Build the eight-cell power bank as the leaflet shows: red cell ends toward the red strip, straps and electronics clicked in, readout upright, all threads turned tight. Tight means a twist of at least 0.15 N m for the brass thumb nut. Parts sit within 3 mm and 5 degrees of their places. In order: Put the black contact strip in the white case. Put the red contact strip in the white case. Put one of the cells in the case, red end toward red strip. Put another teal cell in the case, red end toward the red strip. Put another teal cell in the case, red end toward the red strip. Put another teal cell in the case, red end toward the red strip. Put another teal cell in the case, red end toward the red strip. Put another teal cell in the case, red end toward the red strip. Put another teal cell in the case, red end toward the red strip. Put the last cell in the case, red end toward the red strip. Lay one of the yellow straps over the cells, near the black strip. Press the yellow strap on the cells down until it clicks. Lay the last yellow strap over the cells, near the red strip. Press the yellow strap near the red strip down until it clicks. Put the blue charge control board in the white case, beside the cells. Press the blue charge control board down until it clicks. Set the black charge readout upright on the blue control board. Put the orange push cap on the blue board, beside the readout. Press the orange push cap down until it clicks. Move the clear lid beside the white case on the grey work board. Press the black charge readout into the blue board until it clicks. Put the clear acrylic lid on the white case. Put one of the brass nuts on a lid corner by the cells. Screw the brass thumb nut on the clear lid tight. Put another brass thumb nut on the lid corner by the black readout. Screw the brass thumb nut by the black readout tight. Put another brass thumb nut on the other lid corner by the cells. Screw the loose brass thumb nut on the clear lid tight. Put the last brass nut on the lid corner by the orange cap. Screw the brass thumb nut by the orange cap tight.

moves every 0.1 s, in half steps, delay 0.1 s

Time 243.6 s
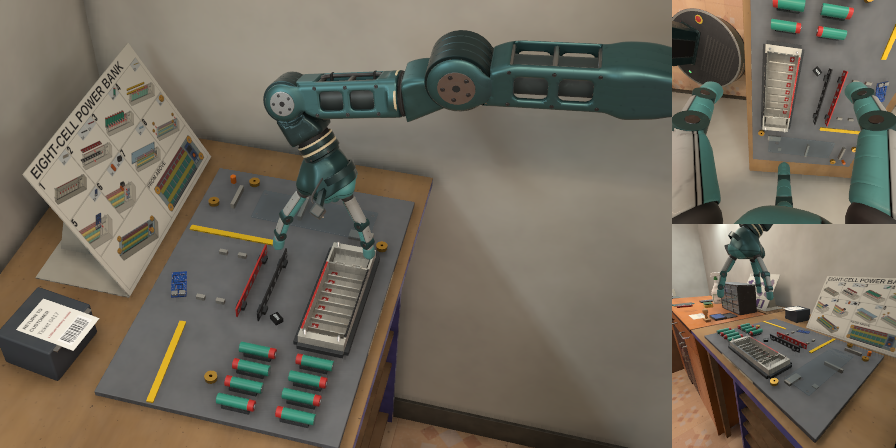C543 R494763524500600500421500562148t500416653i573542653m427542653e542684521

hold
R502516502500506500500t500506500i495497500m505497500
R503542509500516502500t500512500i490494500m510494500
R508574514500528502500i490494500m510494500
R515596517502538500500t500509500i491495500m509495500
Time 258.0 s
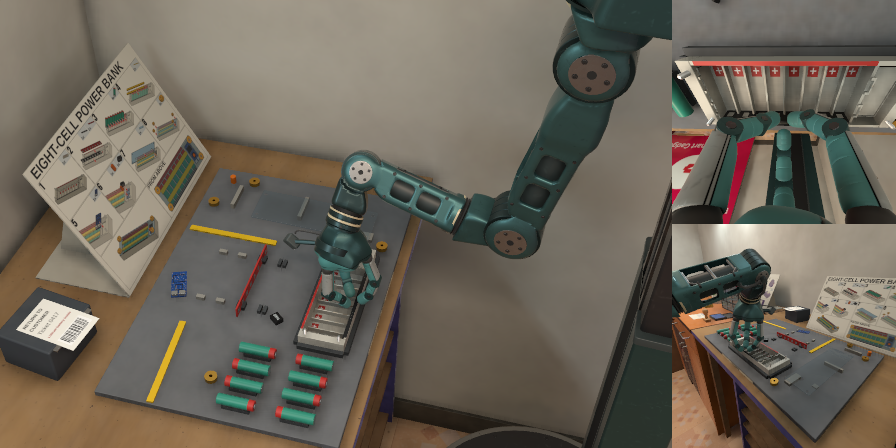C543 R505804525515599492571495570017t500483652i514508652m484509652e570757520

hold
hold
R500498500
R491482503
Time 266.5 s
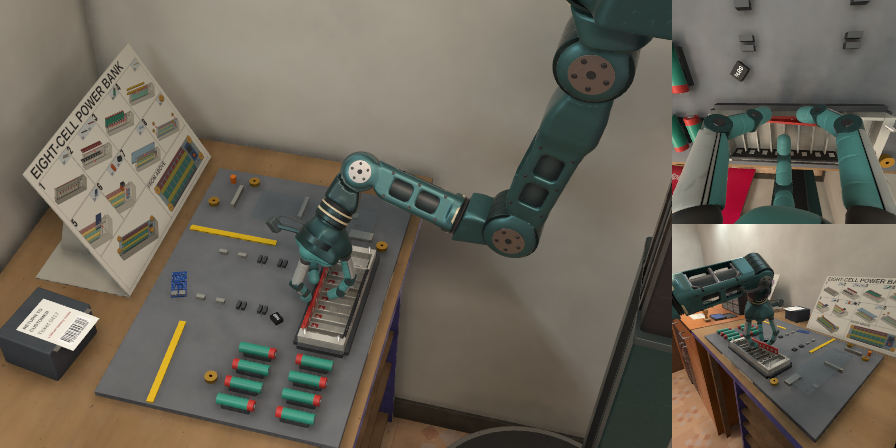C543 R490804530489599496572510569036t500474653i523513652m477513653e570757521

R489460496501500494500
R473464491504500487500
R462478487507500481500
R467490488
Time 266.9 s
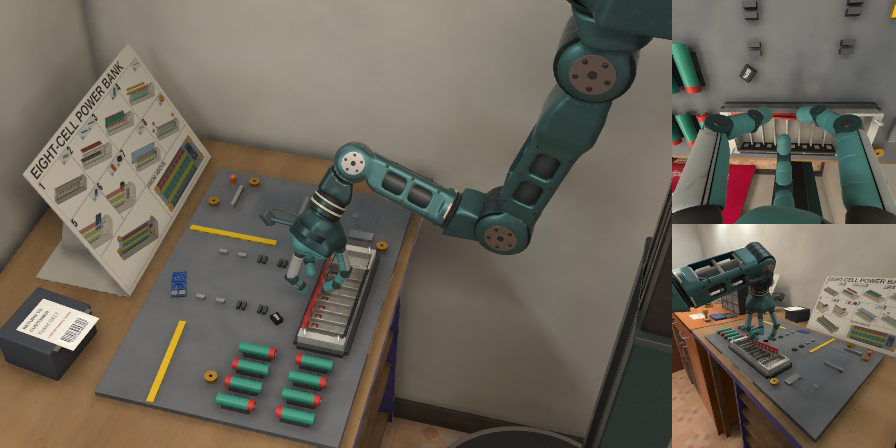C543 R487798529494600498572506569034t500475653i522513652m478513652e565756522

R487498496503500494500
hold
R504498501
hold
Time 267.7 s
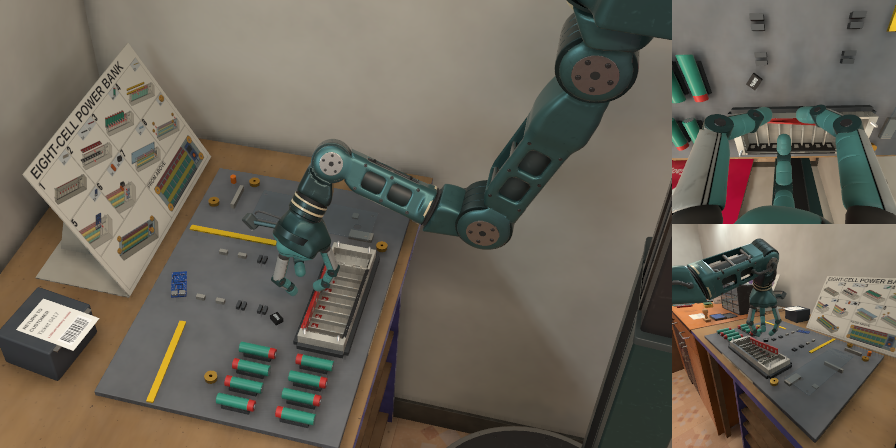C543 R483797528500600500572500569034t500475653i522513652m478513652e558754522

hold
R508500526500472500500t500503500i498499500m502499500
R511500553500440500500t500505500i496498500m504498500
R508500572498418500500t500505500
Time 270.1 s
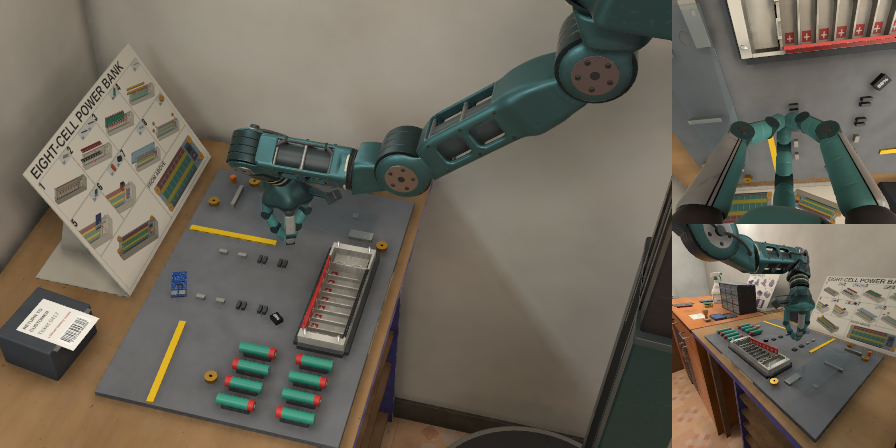C543 R477798557500600500426500433000t500494653i508504653m493504653e528734529

R585500478500446500500
R575506488500444500500
R555510501500446500500t500505498
R527508507500466500500
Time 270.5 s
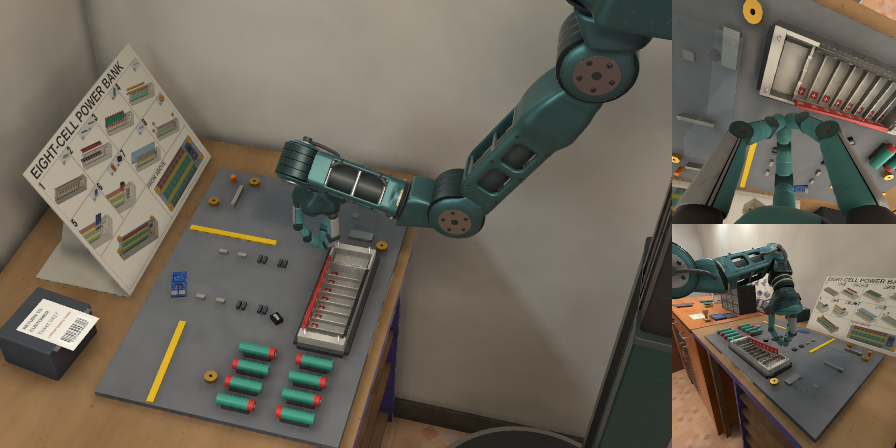C543 R493798554500600500459500409000t500494653i508504653m493504653e549750523

Rt500504498i495497497
hold
Rt500504497m505497497
hold
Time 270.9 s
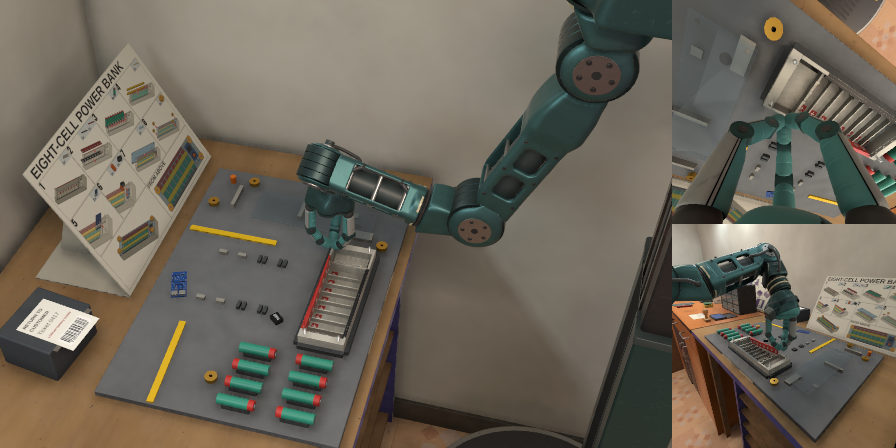C543 R496799555500600500474500404000t500493653i507504653m493504653e555752522

hold
hold
hold
R500516500
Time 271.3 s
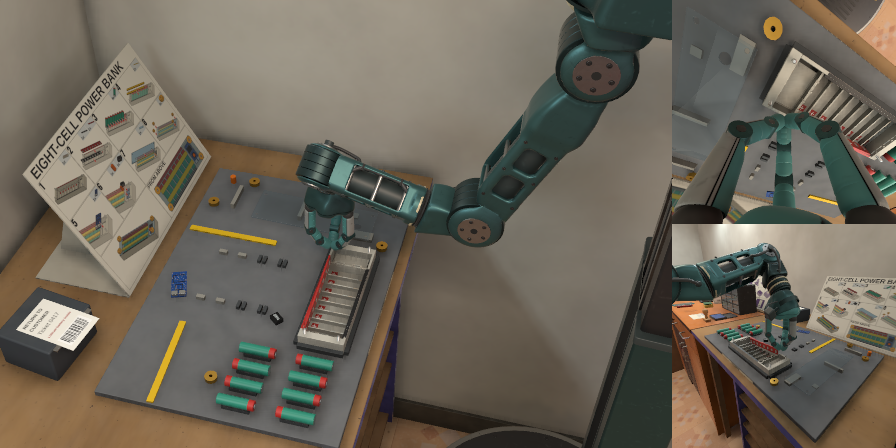C543 R496799555500600500473500404000t500493653i507504653m493504653e555752522

R502528500
R501524496t500504498
R500510490
R496502485
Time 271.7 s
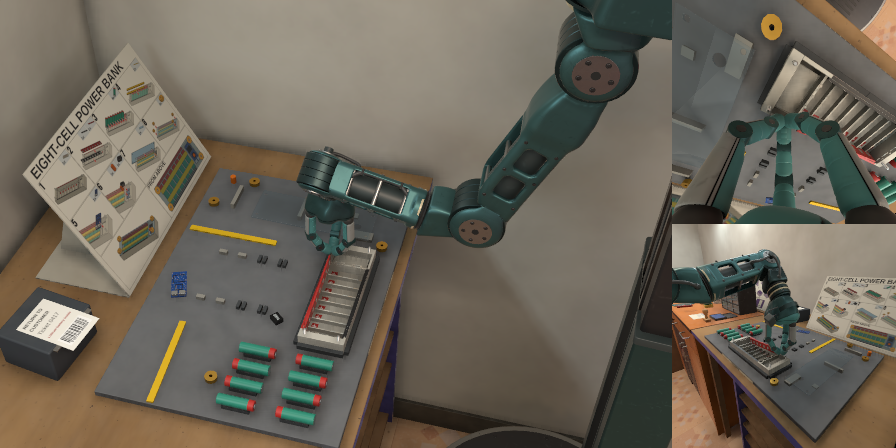C543 R496803554500600500473500404000t500493653i507504653m493504653e555753522

R496500487i496498498
R497500491
R498500498
Rm504498498
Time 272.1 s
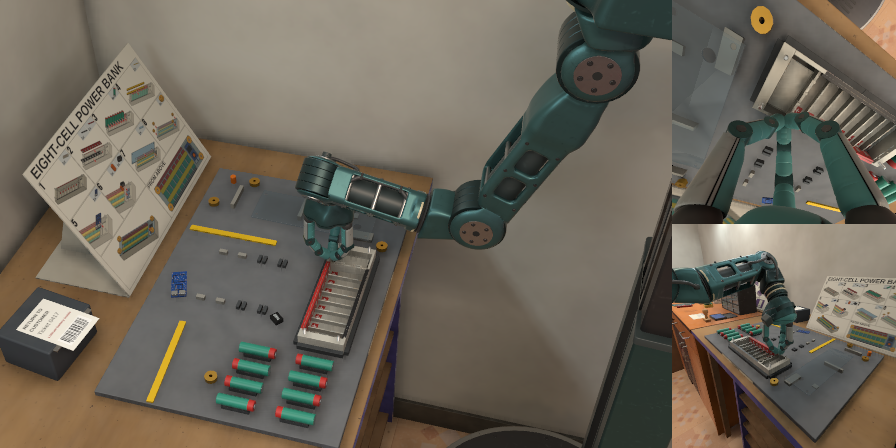C543 R496803552500600500473500404000t500493653i507504653m493504653e555753521

hold
R500496500
R500482500m504498497
R500470500
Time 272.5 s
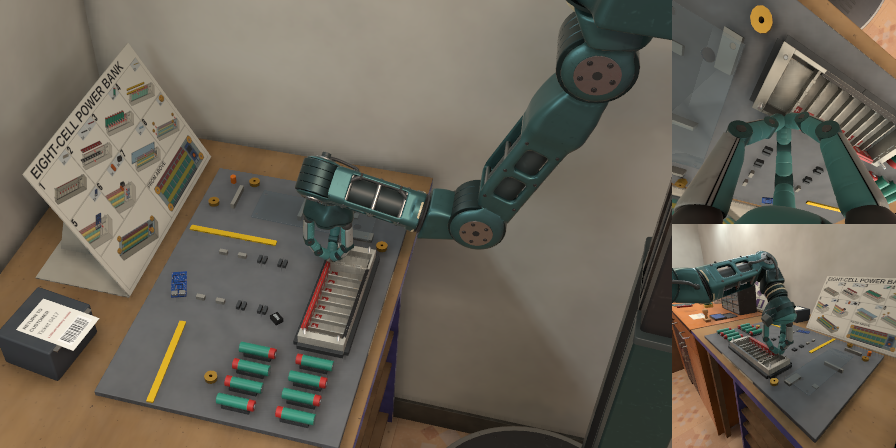C543 R496803552500600500473500404000t500493653i507504653m493504653e555753521

R500478500t500503498
R500492500
hold
hold
hold
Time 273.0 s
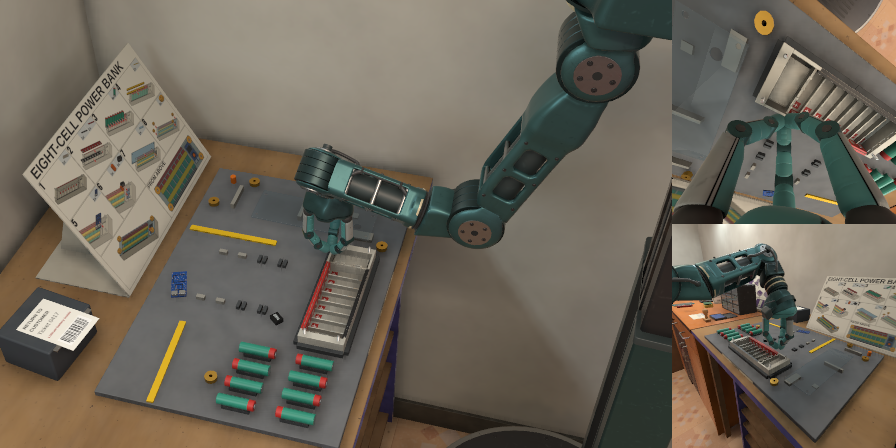C543 R495799552500600500473500404000t500493652i507504653m493504652e554752521

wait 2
R476500496500514500500t500501498i498499498m502499498
R449500491500530500500t500492500i505503500m494503500
R421500489500544500500t500483500i513508500m486508500
R409500487500552500500t500481501i515509501m484509501
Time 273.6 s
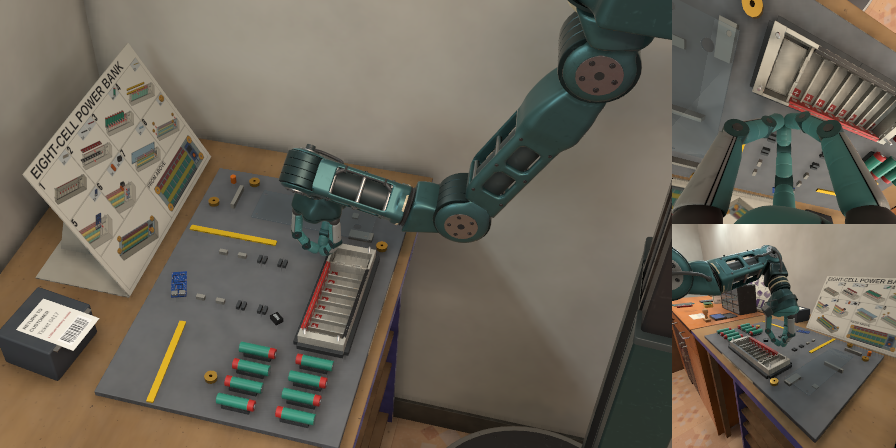C543 R489799551500600500460500408005t500489652i509505652m491505652e548750522

R417498478500556500500t500487500m488507501
R436498469500558500500
R449500463500558500500t500499500i502501500m499501500
R466500450500566500500
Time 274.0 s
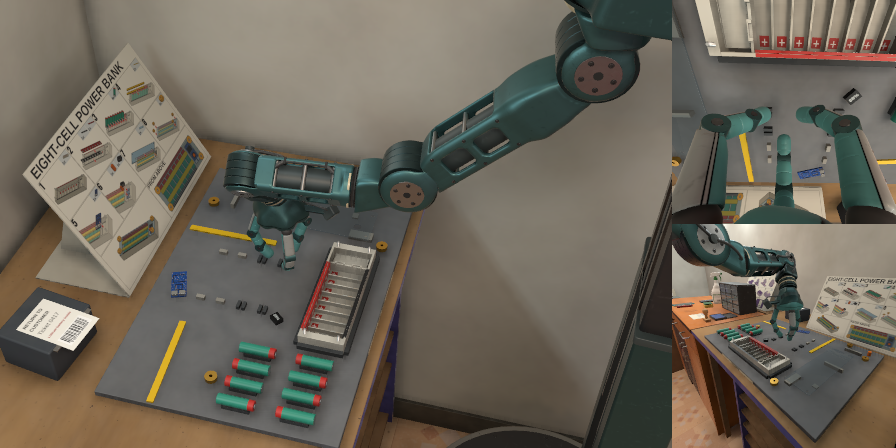C543 R473799546500600500427500432036t500473652i522513653m477513653e527734524

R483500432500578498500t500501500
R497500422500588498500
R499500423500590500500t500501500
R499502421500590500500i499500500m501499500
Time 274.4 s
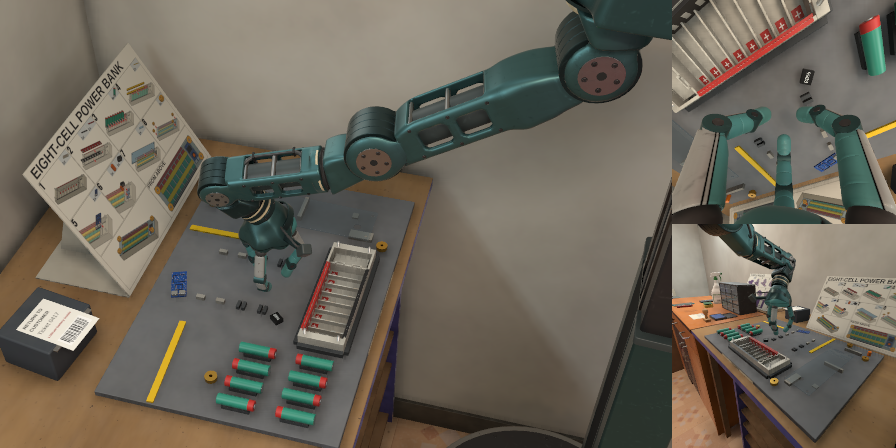C543 R469799531500600501402500482036t500474652i522513653m477513653e513717522

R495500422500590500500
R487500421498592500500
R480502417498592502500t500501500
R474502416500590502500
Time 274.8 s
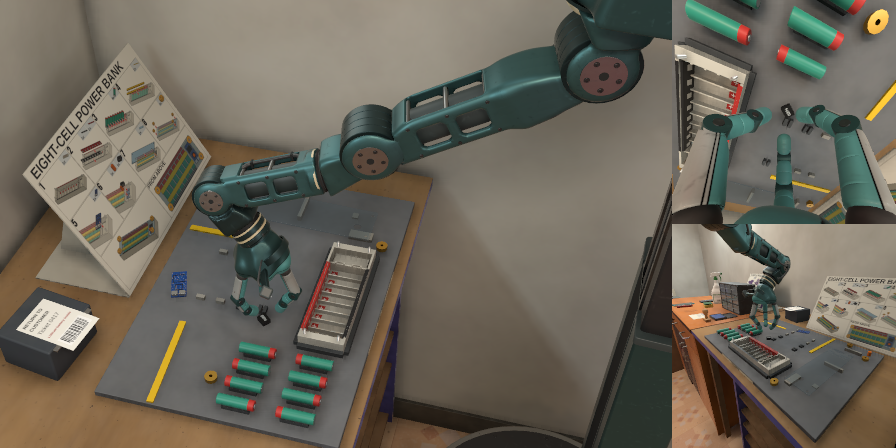C543 R467798515501600501411500545034t500474652i522513653m478513653e511714519

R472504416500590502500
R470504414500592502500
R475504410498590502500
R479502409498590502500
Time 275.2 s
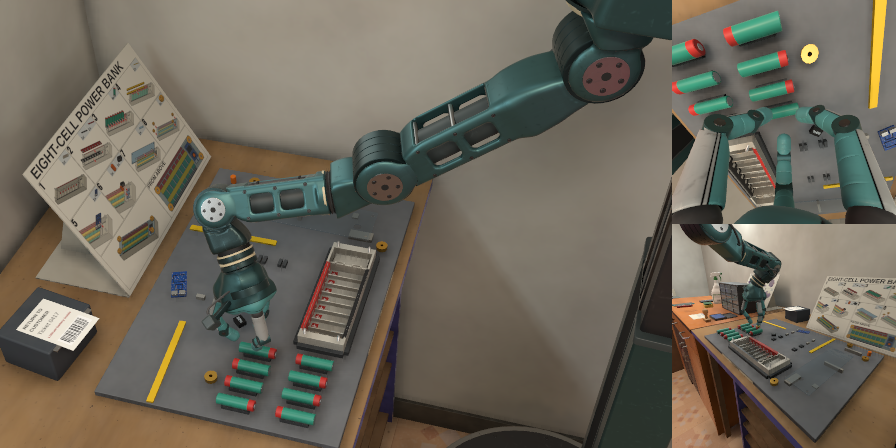C543 R461799497501600501456499590033t500475652i522513653m478513653e516722514

R483502408500590502500
R488502417500580502500
R491502432499564504500
R493506458499540504500
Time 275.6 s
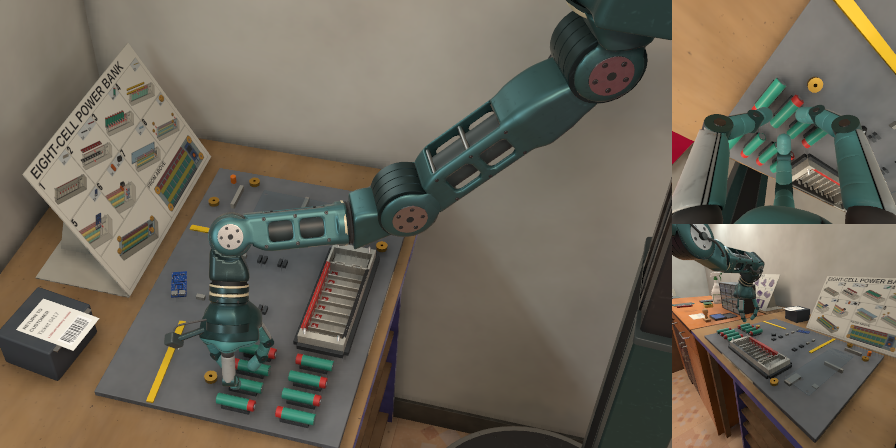C543 R458798479501600500514500599033t500475652i522512653m478513653e523731506

R499512484500518502500
R500512500
R500510502
hold
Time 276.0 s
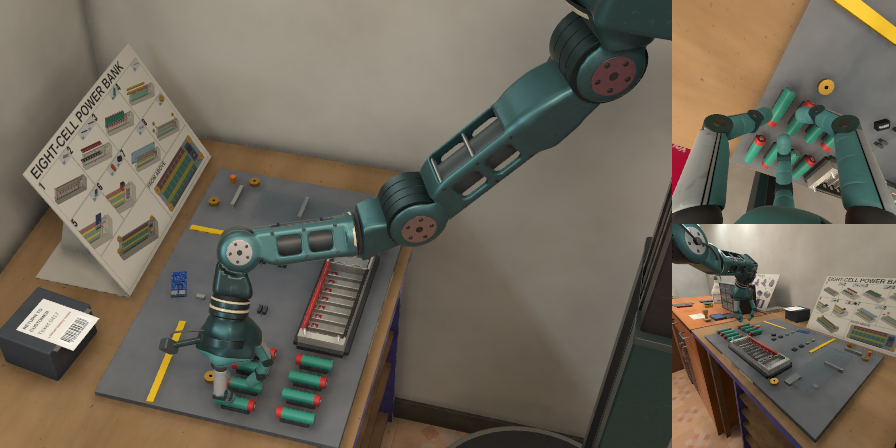C543 R457800475500600500527500596033t500475652i522512653m478513653e526733504

R500502500
hold
hold
R502518500
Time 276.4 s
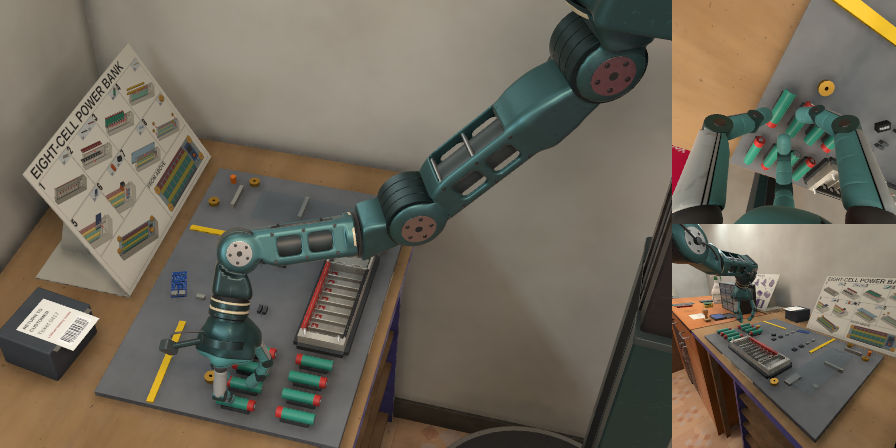C543 R457801475500600500527500596033t500475652i522512653m478513653e526733504

R502534498
R502542498
R500536498
R500522500
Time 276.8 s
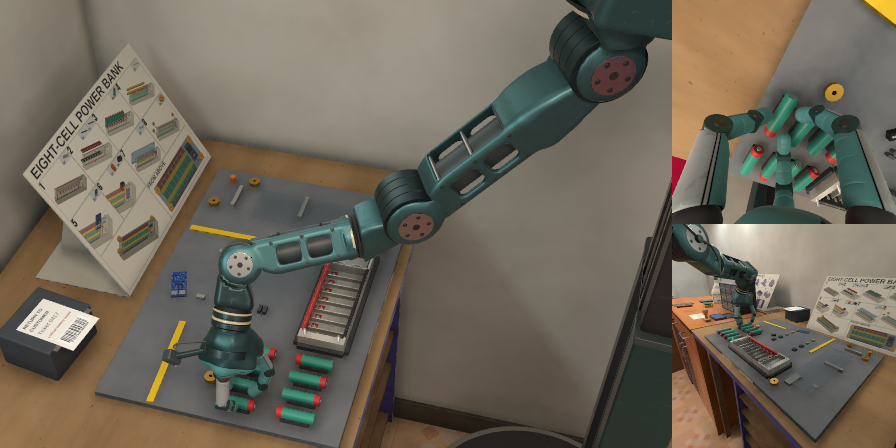C543 R458808475500600500527500596033t500475652i522512653m478513653e525732503

hold
R500500500
hold
Rt500502500i497498500m503498500
Rt500504500i495497500m505497500
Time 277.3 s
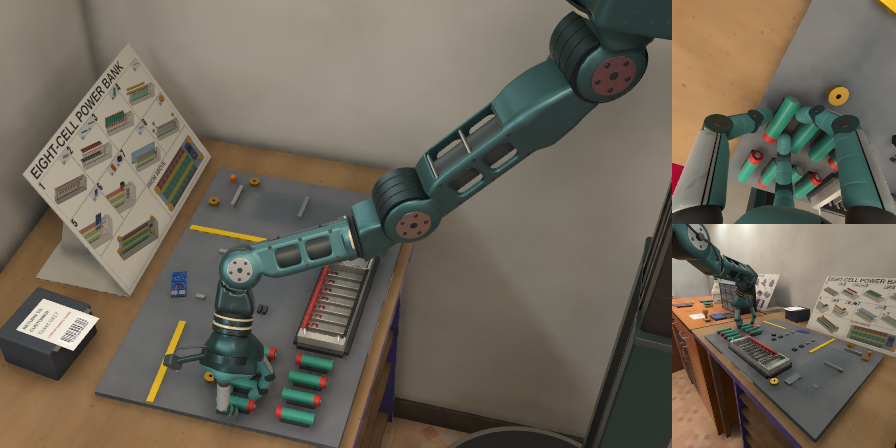C543 R458809475500600500527500596033t500475652i522512653m478513653e524731503

Rt500504501
Rt500504500i496498499m504498499
Rt500502499i496498498m504498498
Rt500506496i491495495m509495495
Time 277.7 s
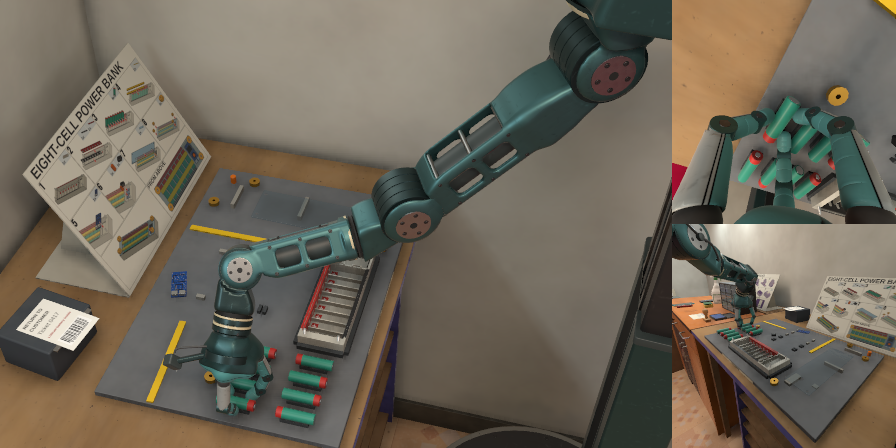C543 R458809475500600500527500596026t500478653i518510653m482510653e524731503

Rt500510495i487492493m513493493
Ri487493493m513493493
R498494498t500511496m511494495
R498474498t500511495i491495495
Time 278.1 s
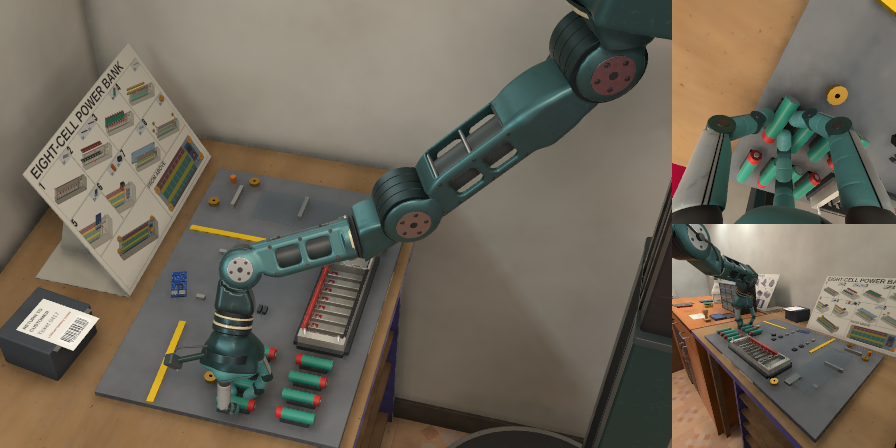C543 R458809475500600500527500596019t500478652i513508650m487508650e524731503

R501450504500492502500i491495496
R510448538500462500500t500512495
R519458570500434500500
R523476589500416500500
